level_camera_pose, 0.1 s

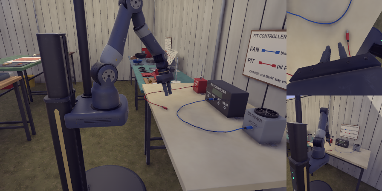R 157 358 1017, 24 95 -22, -68 0 -73, 27. Base. Camera 438, 0 35 94, 100 -1 0
R539590504524595478432500427027 B500500500

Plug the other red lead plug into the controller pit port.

R534592497522594475424500435027
